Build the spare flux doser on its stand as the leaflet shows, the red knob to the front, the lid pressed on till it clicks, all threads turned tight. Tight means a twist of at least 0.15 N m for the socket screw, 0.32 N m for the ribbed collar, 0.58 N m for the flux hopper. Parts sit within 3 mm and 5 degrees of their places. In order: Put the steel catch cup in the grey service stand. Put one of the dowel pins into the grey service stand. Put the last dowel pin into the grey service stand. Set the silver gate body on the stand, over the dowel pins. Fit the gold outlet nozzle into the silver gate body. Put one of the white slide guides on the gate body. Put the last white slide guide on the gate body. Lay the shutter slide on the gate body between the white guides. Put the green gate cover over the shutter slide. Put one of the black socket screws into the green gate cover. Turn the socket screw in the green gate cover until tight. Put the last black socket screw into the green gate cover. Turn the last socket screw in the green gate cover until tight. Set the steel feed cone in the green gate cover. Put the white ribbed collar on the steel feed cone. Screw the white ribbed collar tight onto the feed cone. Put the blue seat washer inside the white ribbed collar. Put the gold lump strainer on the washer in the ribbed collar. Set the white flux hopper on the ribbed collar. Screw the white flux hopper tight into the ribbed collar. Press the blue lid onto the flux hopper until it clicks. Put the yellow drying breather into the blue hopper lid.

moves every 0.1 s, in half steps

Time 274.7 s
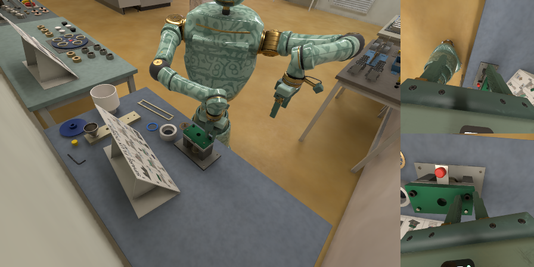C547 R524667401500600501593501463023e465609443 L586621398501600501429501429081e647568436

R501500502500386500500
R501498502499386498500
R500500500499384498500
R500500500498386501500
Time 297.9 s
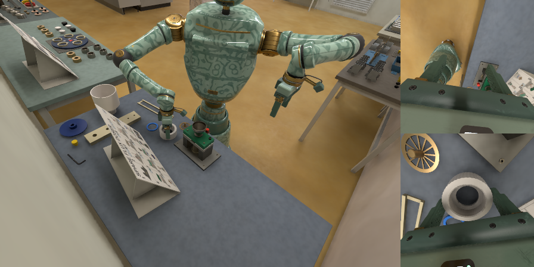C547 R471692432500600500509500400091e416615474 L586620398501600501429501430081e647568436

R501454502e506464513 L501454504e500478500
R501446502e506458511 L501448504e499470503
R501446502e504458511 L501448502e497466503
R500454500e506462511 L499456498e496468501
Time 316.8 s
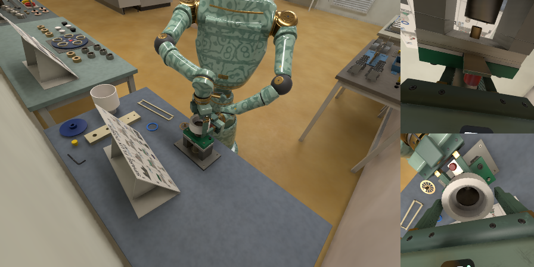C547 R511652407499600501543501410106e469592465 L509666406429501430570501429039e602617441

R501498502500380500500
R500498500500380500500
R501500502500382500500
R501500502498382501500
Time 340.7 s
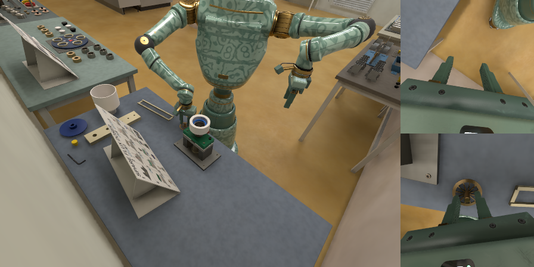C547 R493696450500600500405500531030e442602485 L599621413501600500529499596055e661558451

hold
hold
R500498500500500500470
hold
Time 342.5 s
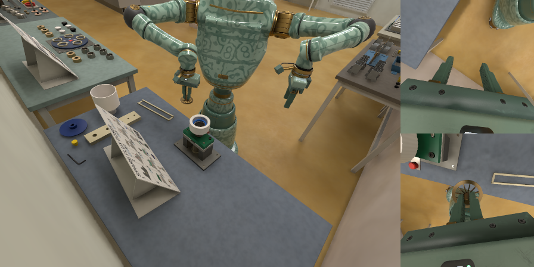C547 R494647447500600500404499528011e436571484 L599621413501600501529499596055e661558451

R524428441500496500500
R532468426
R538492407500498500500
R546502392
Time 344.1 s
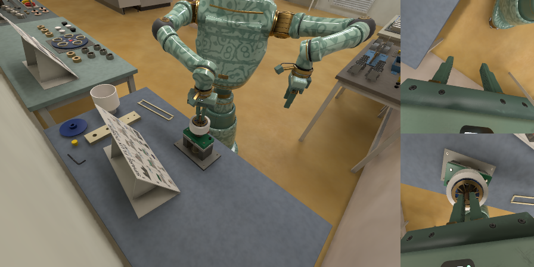C547 R511645407499600501403499524011e468576464 L599621413501600501529499596055e661558451

R499522503
R499522503
R500516500
hold
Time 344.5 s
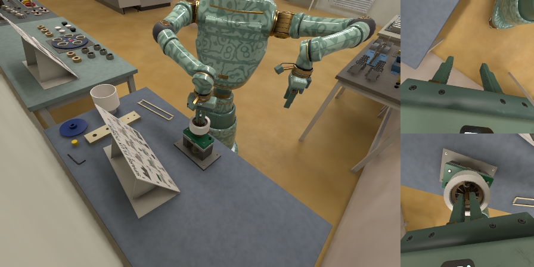C547 R511649407499600500403499525011e469579464 L599621413501600500529499596055e661558451

hold
hold
R499500503500500500510
hold
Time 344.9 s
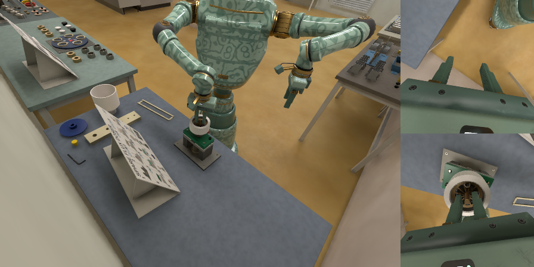C547 R511649407499600500403499525021e468579464 L599621413500600501529499596055e661558451

hold
hold
R500494500
R500472500
R496446501
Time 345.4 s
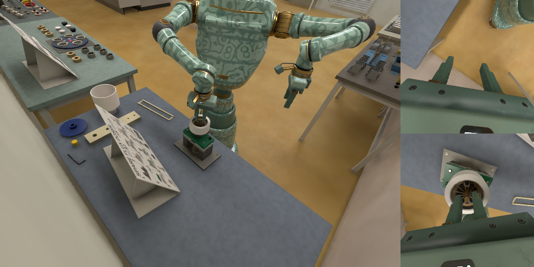C547 R511646407499600500403499524021e468578464 L599621413501600501529499596055e661558451

R477426506500496500500
R450422515500492500500
R417440522500488500500
R391464527500486500500
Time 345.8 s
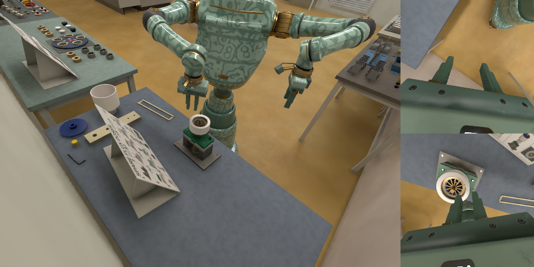C547 R498632410499600499402499518021e459570468 L599621413500600501529499596055e661558451

R379488530502484499500
R376500532502482499540
R378512533503482501540
R374516534501482502540
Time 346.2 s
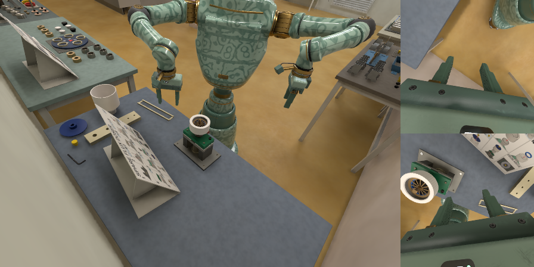C547 R473633416499600500400499506075e441571479 L599621413500600501529499596055e661558451

R378518537501480502525e436512562
R381518541502480499500
R380518545502480499500
R384518550500480500500
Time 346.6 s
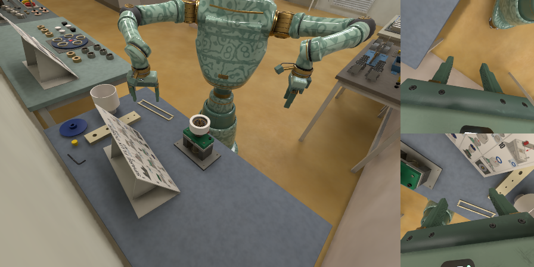C547 R448636425500600501400500491086e429574492 L599621413500600500529499596055e661558451

R388518555501478502500
R389518559501478502500
R391518565501480502500
R394516568500480500500
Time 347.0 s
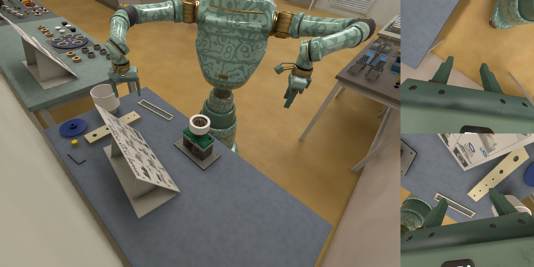C547 R425640437500600501403500476086e420578507 L599621413500600501529499596055e661558451

R396518573500480500500
R401518576500480500500
R403518582501482502500
R407520580501484502500
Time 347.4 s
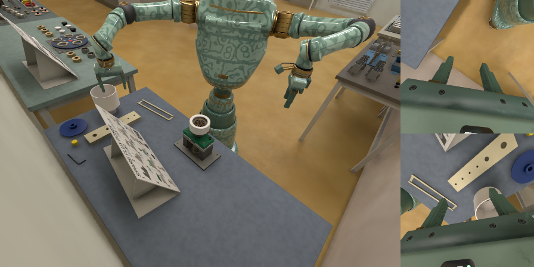C547 R405644453500600501407500463086e415580522 L599621413500600501529499596055e661558451

R405524581501484502500
R409528580500484500500
R414536576500486500500
R422542569500488500500
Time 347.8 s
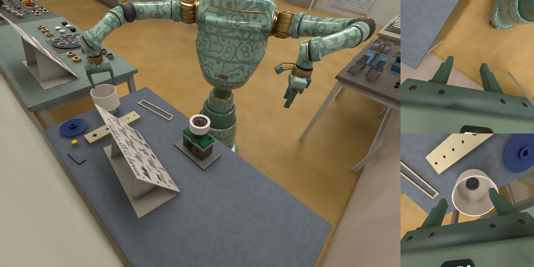C547 R388650467500600501411501454086e414581533 L599621413500600500529499596055e661558451

R448542545501490502500
R472536524 L500500500
R492522507
hold
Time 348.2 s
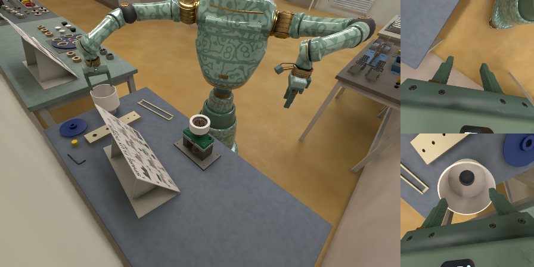C547 R380657474500600501413501450086e414583534 L599621413500600500529499596055e661558451

hold
hold
hold
R501524502
R501546502e502508489
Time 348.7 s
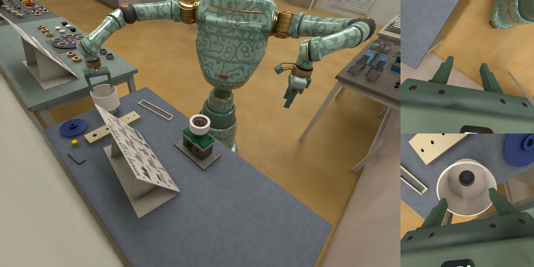C547 R381661474500600501413500450086e414583534 L599621413500600500529499596055e661558451

R501550502e502512487
R500536500497500499500e501510491
R503520501e501506496
R501506502500500500520
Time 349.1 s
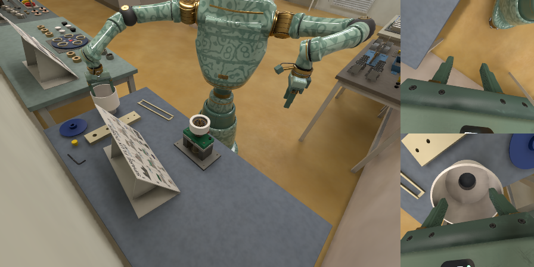C547 R381667474501600500413501450086e415585532 L599621413500600500529499596055e661558451

hold
hold
hold
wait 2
R510474492498492501507 L483510525530500509540
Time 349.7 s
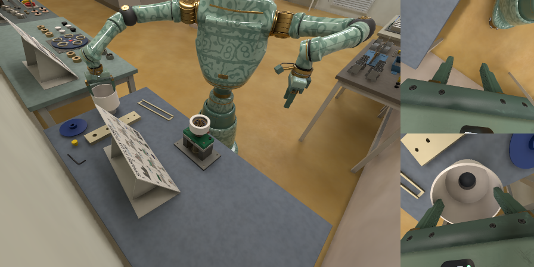C547 R381667474500600501413501450103e415585532 L599621413501600500529499596055e661558451

R523446482500482500500 L463518553565500518540
R545428459500470500500 L448522571592498523540
R568426439500456500500 L438520578606494527521
R583428427500446500500 L432518578613488529500
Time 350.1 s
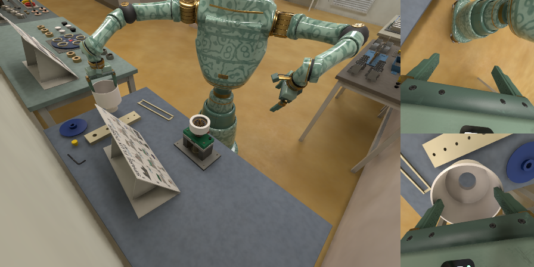C547 R389655467500600501425500434104e414582532 L590625426486582555531451581110e651564442

R590430423500440500500 L429514571617482528500
R592436422499436498500 L429510558616476524500
R594438422499432498500 L425508547616470520500
R595440425500430500500e512484437 L424508532613466515500e447620499
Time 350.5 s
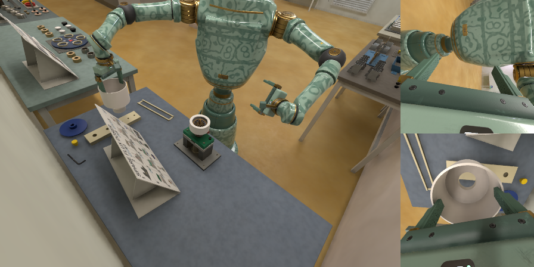C547 R407642451500600501462501408104e415580522 L574627438465513593534410526110e637586435

R598438427498428501500e517480433 L422510520613462510500e456620513
R600440432500426500500e520482434 L424512505611460502500e469610525
R601440438499424498500e526484432 L423516492607460497500e477592531
R605440443499422498500e528482433 L426520481601460493500e484568527
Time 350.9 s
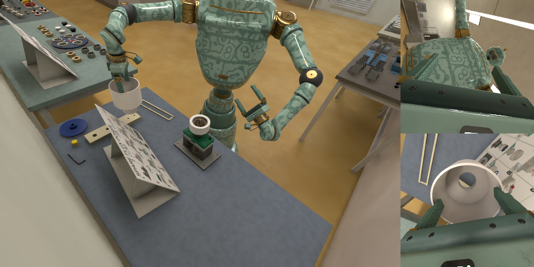C547 R425631438499600501508501400104e420576508 L560629440445453569538412470110e629608439

R607442449500422500500 L430522473595460489500e490546520
R608442453498424501500 L432526468590460484500e492528513
R612440458498426501500 L433530464587462481500e495518510
R612440464500428500500 L434534461583464478500e501516510
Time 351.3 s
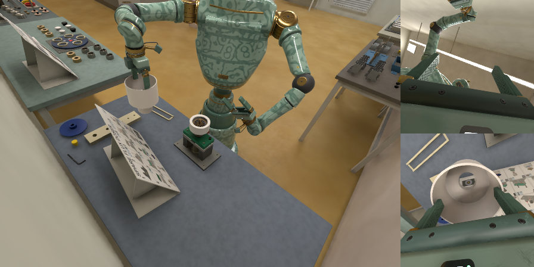C547 R450618426499600500565501424104e427572494 L544635433428431504547446430110e626615442

R614440468500428500500 L435536459585464475500
R617442471499430498500 L436538456581466472500
R618446475499434498500 L440540459577468472500
R619450477500438500500 L441540463573472471500
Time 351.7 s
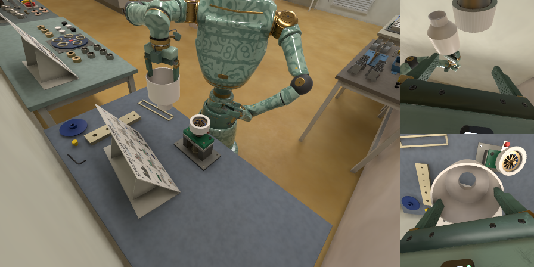C547 R475606420499600501594501466104e439566481 L531643424423458452560480422110e625616442

R619458477500444500500 L447540467568474470500e468476479
R615476478499450498500 L455534473558478472500
R603498480497458499500 L466526482545484476500
R566518488498472501500 L480514492525492487500
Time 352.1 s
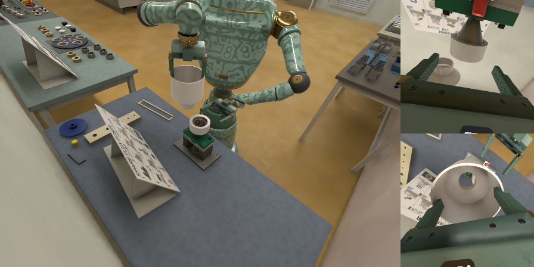C547 R498601415499600500600501502104e455564470 L521650418428496430570499428110e618611439

R532526495500484500500
R508520499
R501508502499498498500
hold
